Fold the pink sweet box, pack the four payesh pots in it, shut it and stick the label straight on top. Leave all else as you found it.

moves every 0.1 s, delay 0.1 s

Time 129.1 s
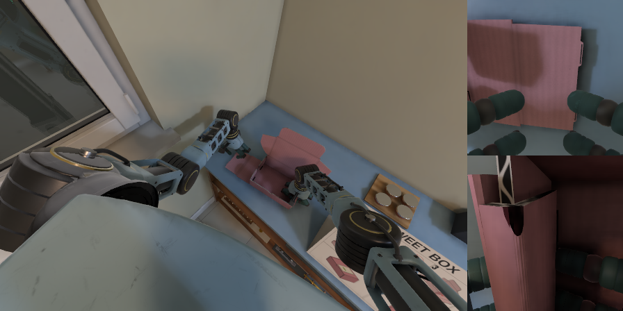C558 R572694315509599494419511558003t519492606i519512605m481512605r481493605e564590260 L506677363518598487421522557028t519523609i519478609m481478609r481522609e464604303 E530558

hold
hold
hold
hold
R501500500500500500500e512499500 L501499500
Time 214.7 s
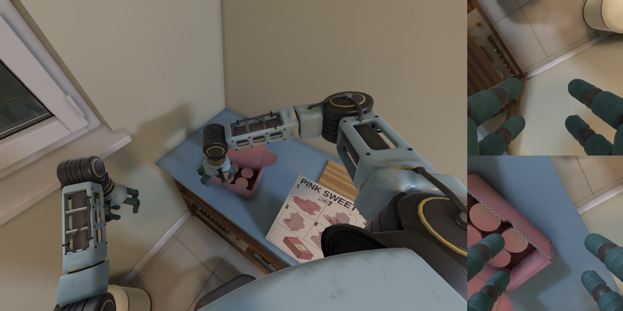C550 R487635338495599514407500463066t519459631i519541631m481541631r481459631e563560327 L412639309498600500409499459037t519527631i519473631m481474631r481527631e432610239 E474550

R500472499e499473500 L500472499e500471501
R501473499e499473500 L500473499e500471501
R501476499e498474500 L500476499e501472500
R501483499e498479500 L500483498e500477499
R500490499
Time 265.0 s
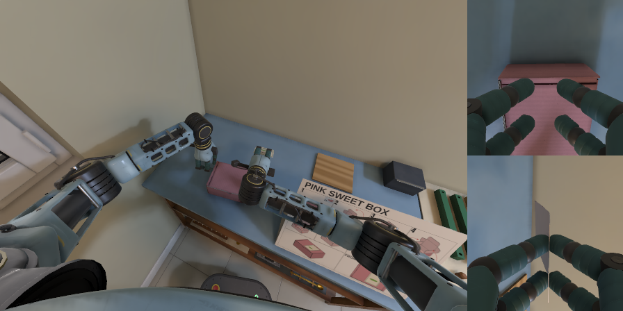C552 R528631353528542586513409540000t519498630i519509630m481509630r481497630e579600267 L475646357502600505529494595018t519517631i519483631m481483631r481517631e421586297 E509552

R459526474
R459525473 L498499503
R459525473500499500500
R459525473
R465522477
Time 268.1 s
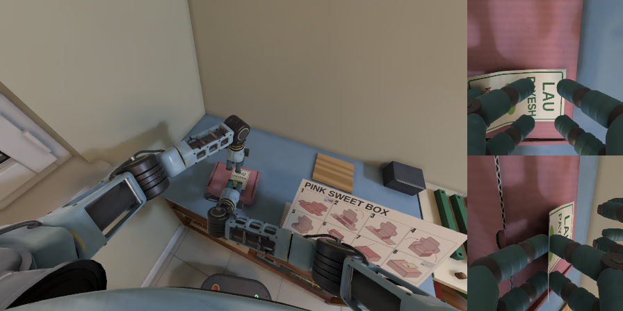C552 R503660336524555580516417553000t519498630i519509630m481509630r481497630e556608261 L506652357501600503530497595018t519517631i519483631m481483631r481517631e451585302 E509552

L504527495
L501520497
L500514498
L500508498
hold
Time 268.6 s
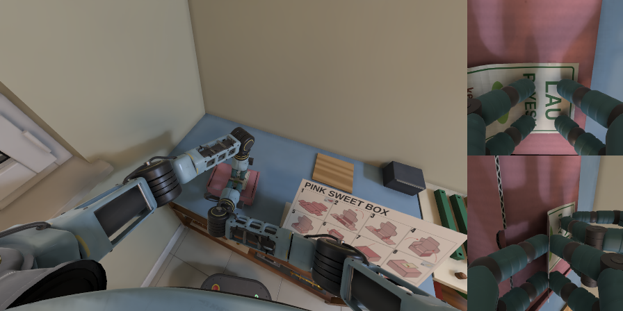C552 R504661336524556579517417554000t519497630i519509630m481509630r481497630e556608261 L509662355501600503530497595017t519517631i519484630m481483631r481517631e458587300 E509552

Li500499501
Lr500498499
Lt500497499i500504499m500505499r500493498
Lt500494498i500509497m500509497r500489496
Rt500504498i500493497m500493497r500506497 Lt500494498i500509497m500510497r500490496
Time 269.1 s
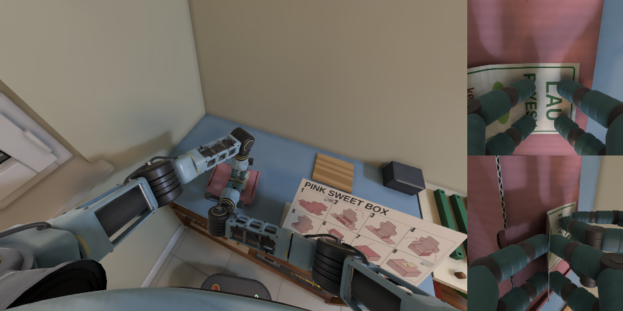C551 R504661337524556579517417554000t519497630i519509630m481509630r481497630e556608262 L509662355501600503530497595016t519517630i519484630m481484630r481515631e458587300 E509552

Rt500499500i500499500m500499500r500499500 Lm500506498r500494498
Rt500498500i500502500m500502500r500498500 Lt500504502i500493503m500493503r500509503
Rt500496500i500504500m500504500r500496500 Lt500505503
Rt500491500i500508500m500508500r500490500 Lt500506504
Rt500489501i500506501m500506501r500489501 Lt500506504i500493503m500492503r500508503
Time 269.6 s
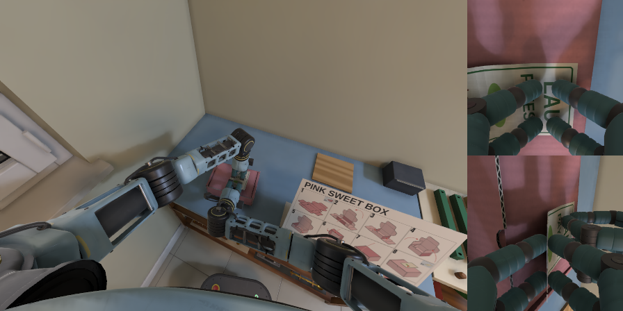C552 R503661336524556579517417553000t519495630i519511630m481510630r481495630e556608261 L509663355501600504530496595008t519513629i519489629m481490629r481510629e458587300 E509552

Rt500490501i500502501m500502501r500489501 Lt500506503i500492503m500491503r500507502
Rt500493500i500499501r500492500 Lt500507503i500492503m500491503r500507502
Rt500495500 Lt500508503i500491503m500491503
R500499499t500503499i500497499m500497499r500503499 Lm500490503r500506502
Rt500509498i500493497m500492497r500510498 Lt500509502i500490502
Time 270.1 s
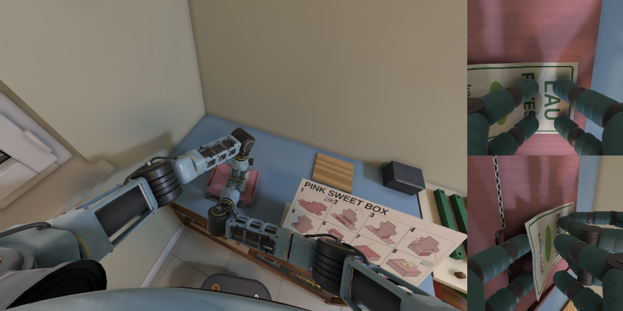C551 R504660337524556579517417553016t519482631i519515631m481515631r481485631e556608262 L509663355501600504530496595011t519514631i519487630m481486630r481517631e458587300 E509552

Rt500513496i500487494m500487494r500515495 Lm500490502
R500500500t500511496i500487494m500487494r500515494 L500500500500500500500t500509501i500491502
Rt500508497i500490496m500490496r500512495 Li500491502m500490502
R500499499 L500500499r500502500
Lt500502501i500494502m500494502r500501500
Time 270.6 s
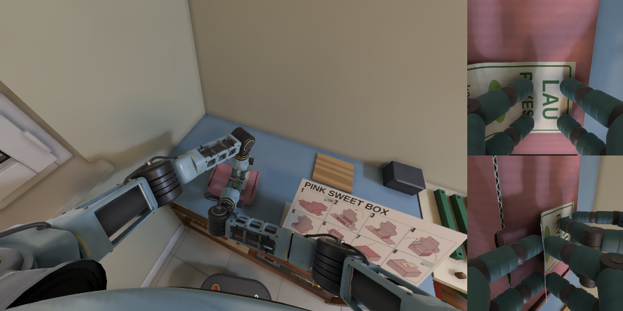C552 R504661337524556579517417553000t519492628i519506627m481506628r481493629e556608261 L509662355501600504530496595023t519521632i519482631m481481631r481519632e458587300 E509552

Lt500498500
Rt500502500i500497499m500496498r500506498 L499501497t500494499i500497501m500497502r500498499
R499498495t500499501i500500501m500499500r500502499 L497505496i500498501r500497499
R497497492t500498501i500502501m500501501r500500501 L496508496t500496499i500499501m500499501
R496497489t500497501i500503501m500503501r500499500 L496509496i500500501m500499501
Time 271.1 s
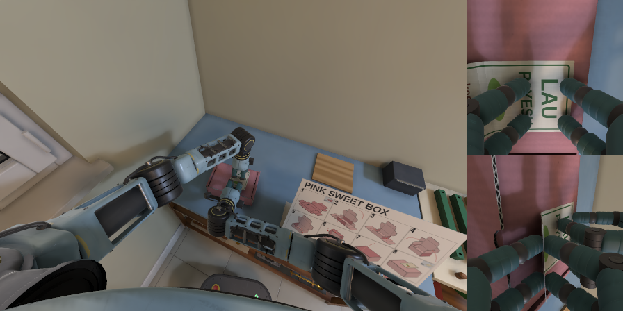C552 R504660336524556579517417553000t519492629i519506628m481506628r481493629e556608261 L510662355501600504530496595023t519519632i519480632m481480632r481519631e458587300 E509552

R495498486i500505502m500504502 L496509497m500499501
R494498482i500505502m500505502r500500499 Li500500501r500499500
R492498479i500505502r500501499 Li500501500m500500501
R491494473t500501500m500503501 Li500504500m500503500
R490489467t500501499 Li500507499m500506499
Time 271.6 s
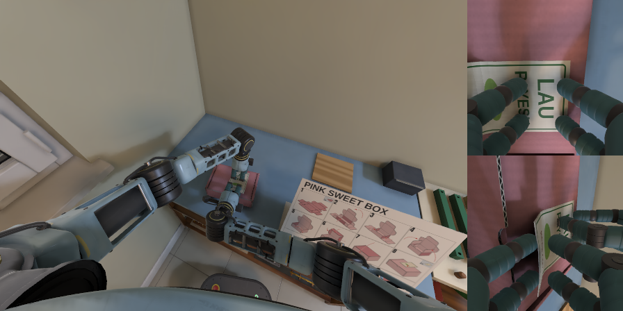C551 R502660333524556580517417553008t519487631i519511630m481511630r481487632e556609260 L509662354501600502530498595025t519517631i519476632m481476632r481517631e457587300 E509552

R499478461i500502500m500502500r500503498 L497503500i500506499m500513499
R513467458r500503498e530505489 L497496498m500517498
R531462460500500500500t500502499e545502489 L495492489504499500500i500508499m500517498
R545463466e553498489 L492492476505500500500i500503499m500516497
R555469473e557494488 L490494465505500499500i500500499m500504499
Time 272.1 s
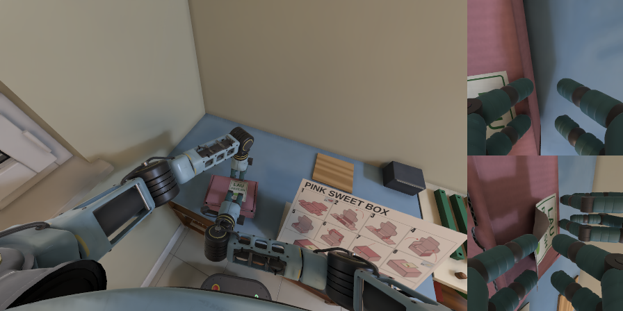C552 R505652319523556580517417554010t519487631i519514631m481513630r481486632e565611255 L508661353501600502530497595018t519517631i519483631m481482632r481517631e455588300 E509552

R557473478r500502499 L488499460i500499500m500498500
R544480484 L490507467502500499500m500495501
R526489491 L493512477
L496514488
L498512495500500500500
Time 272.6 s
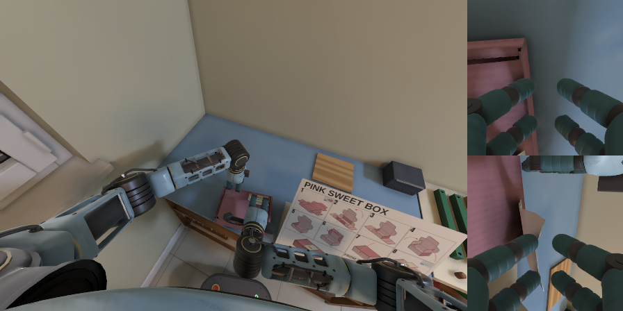C551 R523642311523556580517417554011t519487631i519514631m481513630r481488631e585608250 L504662341502600508530492595018t519517631i519483631m481484631r481517631e440594296 E509552

R501500500 L498511498m500496501
L499511499i500496502m500494502
L499510500i500494503m500492503
Li500492504m500490504
Li500491504m500489504
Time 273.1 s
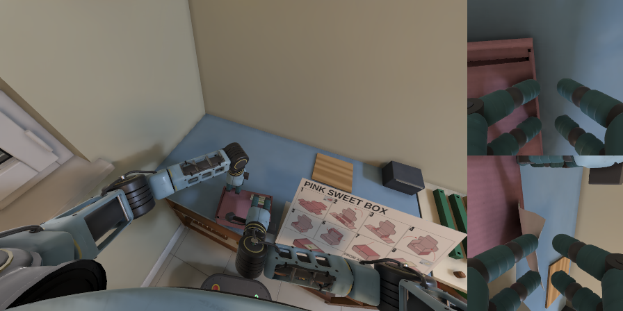C551 R524642312524556580516417553011t519487631i519514631m481513630r481488631e585608251 L504663341502600508530492595013t519517631i519488628m481489628r481517631e440595297 E509552

Li500490505m500488505
Li500490505m500487505
Li500489505m500486505
R499501502 Li500488505m500485505
R499501503 Li500488505m500484505
Li500487505m500484505
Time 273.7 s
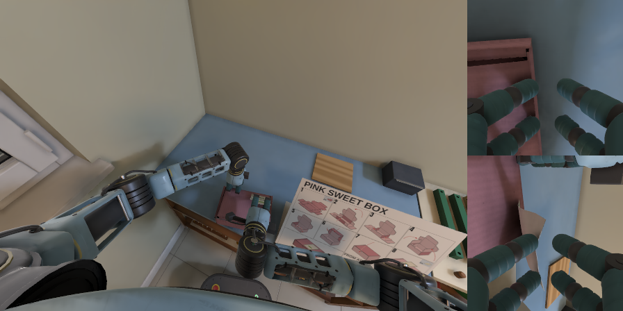C551 R524642311524556580516417553011t519487631i519514631m481513630r481488631e585608251 L504662341502600507529492595014t519517631i519487629m481488629r481517631e440595296 E509552

Li500487505m500483505
Li500486505m500482505
Lm500482505
Li500486505m500481505
L498504498t500509500i500475503m500470503r500509500
L496486498t500511500i500470502m500465502r500512500
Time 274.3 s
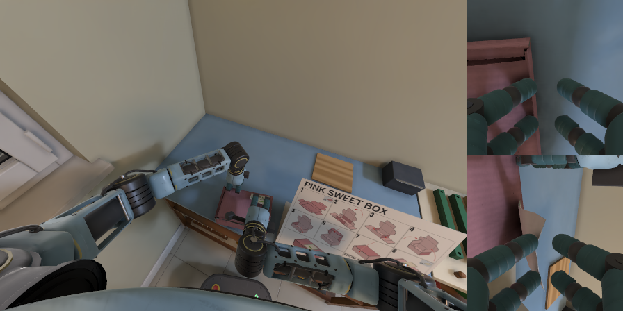C551 R524642312524556580516417553011t519487631i519514631m481513630r481488631e585608251 L504662341502600507529492595016t519517631i519485631m481486630r481517631e440595296 E509552

Rt500498500i500502500m500502500r500498500 L489470499i500468501m500463500
Rt500496500i500504500m500504500r500496500 L476460503i500480499m500472498r500506500
Rt500491500i500509500m500509500r500490500 L463458507i500504499m500504499
Rt500484500i500513501m500513501r500482500 L452463509i500513499m500516500
Rt500483499i500511500r500481499 L447467512i500515499m500519500
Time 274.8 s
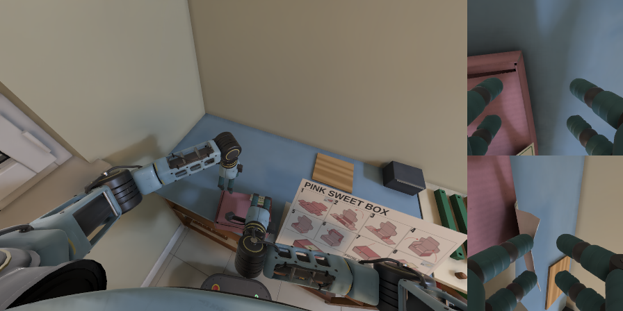C552 R524642311524556579516417553022t519481631i519519631m481518631r481483631e585608250 L496650342502600508529492595053t519528631i519459632m481455632r481528631e432592296 E509552

Rt500486499i500507500m500508500r500484499 L445470512500500500500m500513499
Rm500504500r500489499 L452474511
Rt500494500i500499500m500499500r500493500 L468483507
Rt500505500i500492499m500491499r500508500
Rt500508500i500490498m500489498r500513499 L495497500
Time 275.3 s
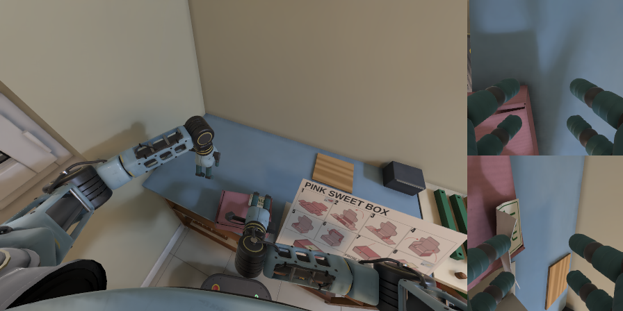C552 R524642311524556579516417553047t519463630i519527631m481527631r481463630e585608250 L478640346503600508529491595041t519528631i519471631m481471631r481528631e417586295 E509552

Rt500509500r500513499
Rt500507499m500494498r500509499
Rt500506500i500495499m500495499r500506500
Rt500503500i500499500m500499500r500501500
R500499498i500499501m500499501r500500501
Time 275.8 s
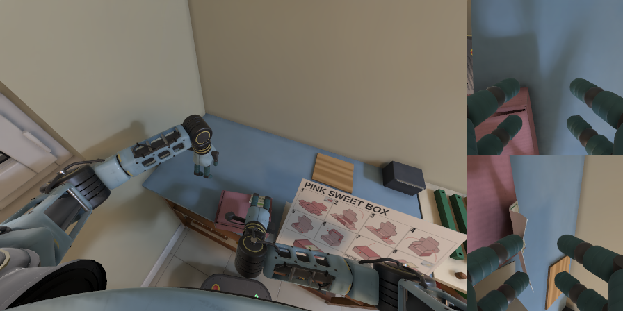C552 R524642311524556579516417553026t519475630i519517629m481515629r481478630e585608250 L477640346502600508530492595041t519528631i519471631m481471631r481528631e416586295 E509552

R500499497t500501500r500500501
Rm500500501r500500501
Ri500500501m500501501
R501500498t500500501i500501501
Rr500499501
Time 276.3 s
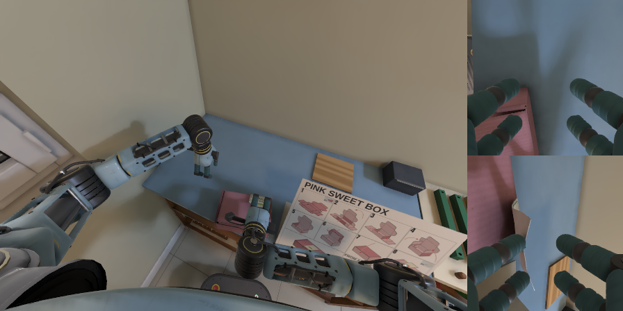C552 R524642311524556579516417553024t519476630i519517630m481516630r481478631e585608250 L477640346502600508530492595041t519528631i519471631m481471631r481528631e416586295 E509552

Rm500501500r500499500
Rt500499500i500501500
R500501500t500500499
R501502501t500501500i500499500m500499500r500501500
R501503502t500501500i500499500m500499500
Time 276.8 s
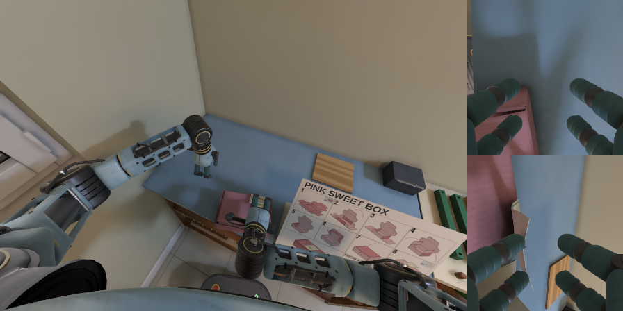C552 R524642311524556579516417553026t519476631i519518631m481517630r481477631e585608249 L477640346502600508530492595041t519528631i519471631m481471631r481528631e416586295 E509552

R501503502
R501503501
hold
hold
hold
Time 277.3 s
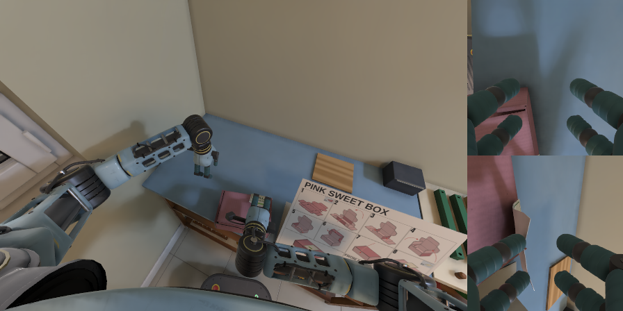C552 R524643312524556579516417553025t519477631i519517631m481516630r481478631e585608250 L477640346502600508530492595041t519528631i519471631m481471631r481528631e416586295 E509552

L524504496499498500500
L547509493498496501500
Rt500499500 L566513491497495501500
L574513490497495501500
L575514490497495501500
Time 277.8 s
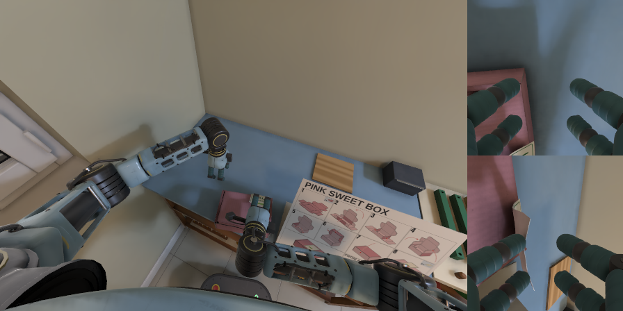C552 R524643312524556579516417553025t519476631i519517631m481516630r481478631e585608250 L492643345501600505526495597041t519528631i519471631m481471631r481528631e426588298 E509552

L573514489497495501500
L565516490497496500500
L555519489498497500500
Rt500501500 L542521491
L532522492
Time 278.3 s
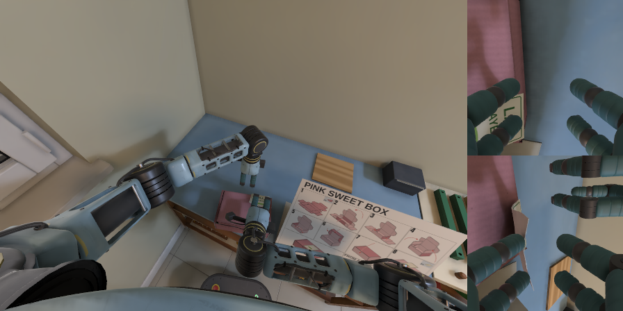C552 R524643312524556579516417553025t519476631i519517631m481516630r481478631e585608249 L518650341500600500520500598041t519528631i519471631m481471631r481528631e452589300 E509552

L526523493
L521523493
L514516495
Rr500499500 L507509497
hold
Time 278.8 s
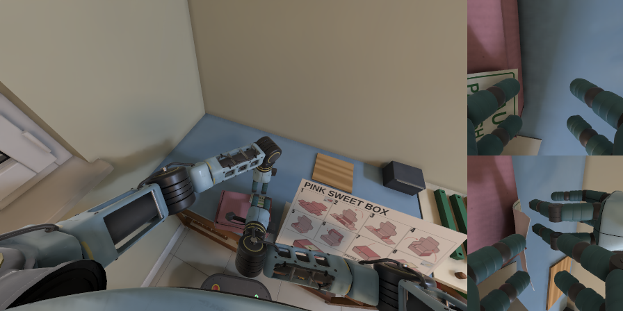C552 R524643312524556579517417553025t519477631i519517631m481516630r481478631e585608250 L528659339500600500520500598041t519528631i519471631m481471631r481528631e466588296 E509552

L500500499500499500500
hold
L499499499
hold
Rr500501499
hold
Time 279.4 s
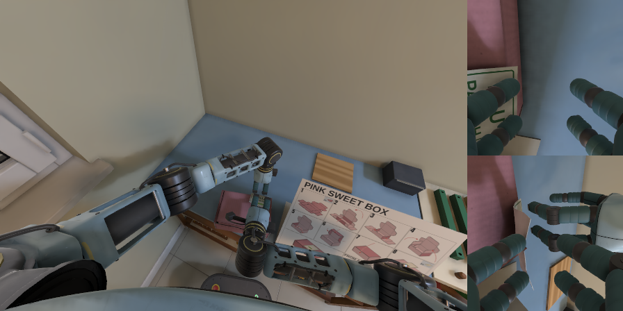C552 R524643312524556579516417553025t519477631i519517631m481516630r481477631e585608250 L528659338500600500519500598041t519528631i519471631m481471631r481528631e467588296 E509552

L498500499
Rt500499500
hold
Rr500500501
hold
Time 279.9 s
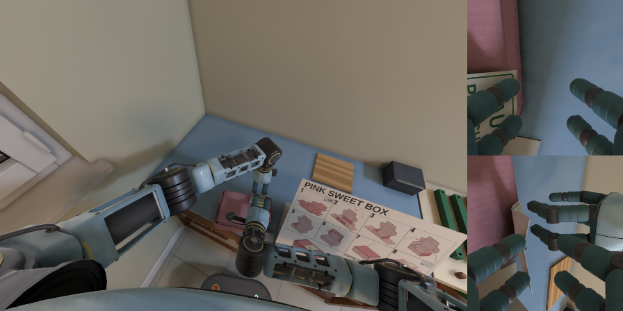C552 R524643312524556579516417553025t519476631i519517631m481516630r481478630e585608250 L528659338500600500519500598041t519528631i519471631m481471631r481528631e467588296 E509552

hold
hold
L501503498
Rt500501500 L502507498
L502509497
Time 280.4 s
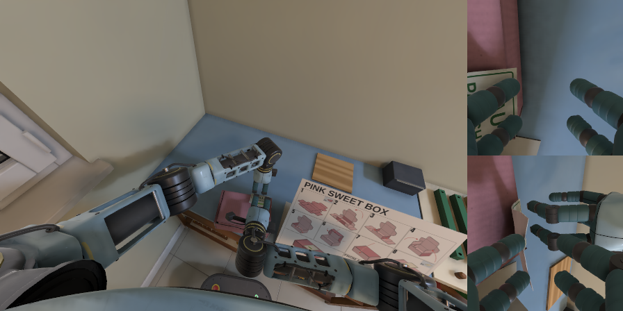C552 R524643312524556579516417553025t519476631i519517631m481516630r481478631e585608250 L528660338500600500519500598041t519528631i519471631m481471631r481528631e467588296 E509552

L501509497
L500507498
hold
R500501501 L499502499
R500503502
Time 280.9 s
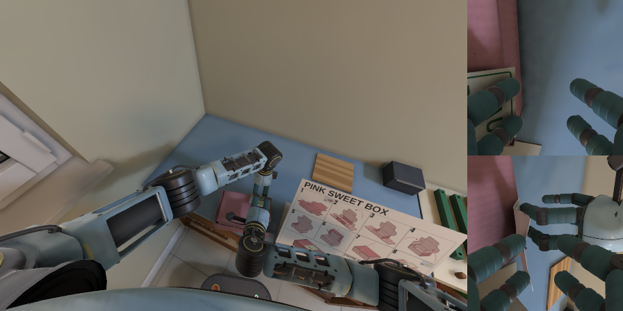C552 R524643312524556579516417553024t519477631i519517631m481516630r481478631e585608250 L529663338500600500519500598040t519528631i519471631m481471631r481528631e469588294 E509552

R500504503
R500504503
R501504503r500499499
R501504503
hold
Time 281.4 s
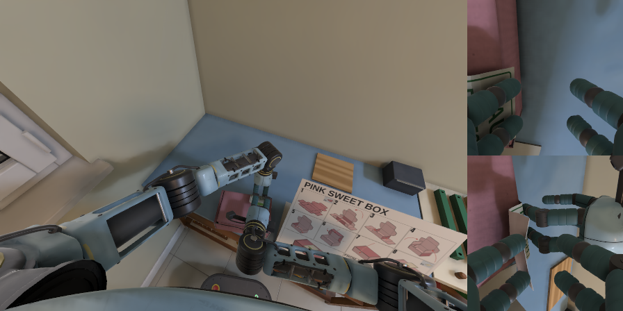C552 R524645313524556579516417553025t519477631i519517631m481516630r481478631e585608250 L529663338500600500519500598040t519528631i519472631m481472631r481528631e469588294 E509552

R500502500t499499500
hold
hold
Rr500501501
Lm500499501
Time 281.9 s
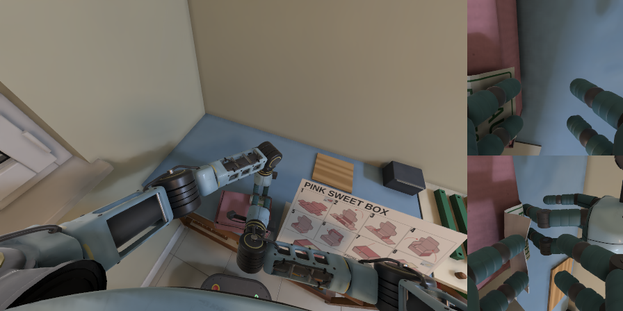C552 R525646314524556579516417553025t518476631i519517631m481516630r481477630e585608250 L529663338500600500519500598040t519528631i519472631m481472631r481528631e469588294 E509552

hold
R499499500t501491500i500512500m500513500r500491500 Lm500499500
R499498500t501489500r500489500 Lm500499500
R499497500t501489500i500511500m500512500r500489500
R500497500t500493500r500492500
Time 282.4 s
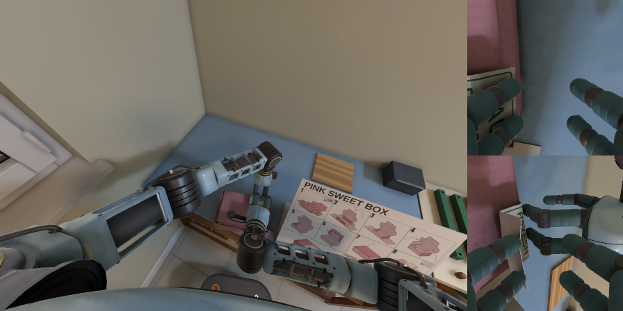C552 R525646314524556579516417553038t519470631i519524631m481524631r481472631e585608250 L529663338500600500519500598040t519528631i519472631m481472631r481528631e469588294 E509552

R500497501
R500497501t500503500i500494500m500495500r500505500
Rt500508499i500490498m500490498r500512498 Lm500498500
R500498500t500508499
Rt500506500i500493499m500493499r500509499
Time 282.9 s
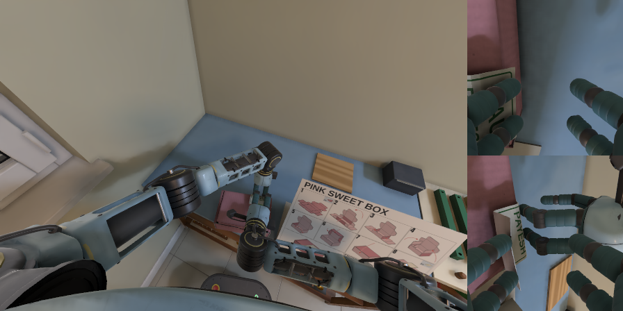C552 R525645314524556579516417553042t519467631i519525631m481525630r481469631e585608250 L529663338500600500519500598040t519528631i519472631m481472631r481528631e469588294 E509552

Rt500505500i500494499m500494499r500507499
Rt500504500i500495499m500495500r500507499
Ri500496500r500505500
Ri500499501m500499501r500503500
hold
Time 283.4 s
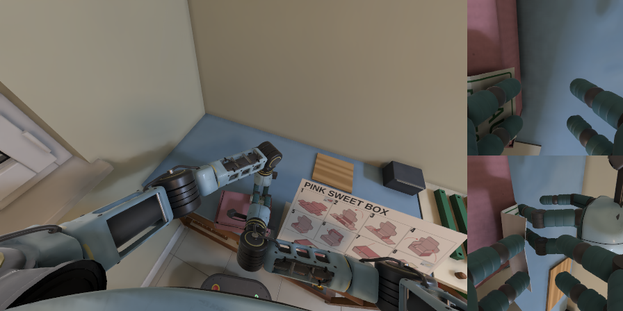C552 R525644314524556579517417553024t519476630i519516629m481516629r481479630e585608250 L529663338500600500519500598040t519528631i519472631m481472631r481528631e469588294 E509552

Rr500500501
Ri500500499r500499500
Rt500499500i500501499m500501499
Rt500497500i500503499m500503499r500496499
Rt500494500i500505500m500505500r500494500
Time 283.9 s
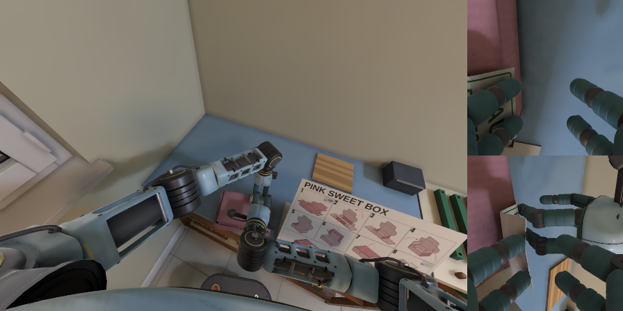C552 R525644314524556579516417553024t519476630i519516629m481516630r481479630e585608250 L529663338500600500519500598040t519528631i519472631m481472631r481528631e469588294 E509552

Rt500490500i500513501m500513501r500489500
Rt500489501i500513502m500512502r500489501 Lm500498501
Rt500490501m500511502r500490501
Rt500493501i500506501m500506501r500493501
Rr500495500
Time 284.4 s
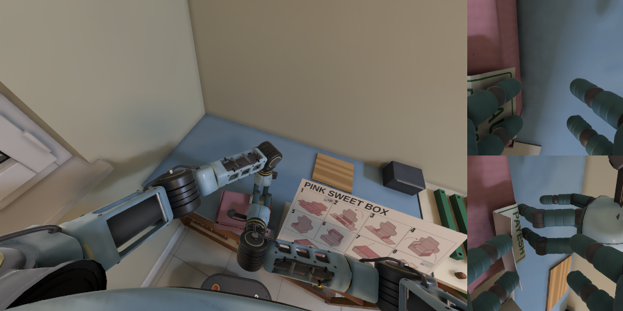C552 R525644314524556579517417553049t519464631i519529631m481529631r481467631e585608250 L529663338500600500519500598040t519528631i519472631m481472631r481528631e469588294 E509552

Rt500503500i500495500m500494499r500504500 Lm500497500
Rt500509499i500490498m500489498r500511498
hold
Rt500507500i500492499m500492499r500510499
Rt500505500i500493499m500494499r500508499
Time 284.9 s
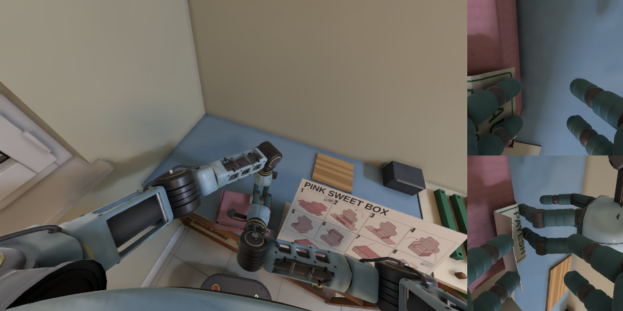C552 R525644314524556579517417553040t519468630i519524630m481523630r481471630e585608250 L529663338500600500519500598040t519528631i519472631m481472631r481528631e469588294 E509552

Rt500504500i500494500m500494500r500508500
Rt500504499i500494499m500494499r500507499
Rt500504499i500495499m500495499r500507499
Rt500502500i500498500m500498500r500504499
Ri500500501m500500501r500502500
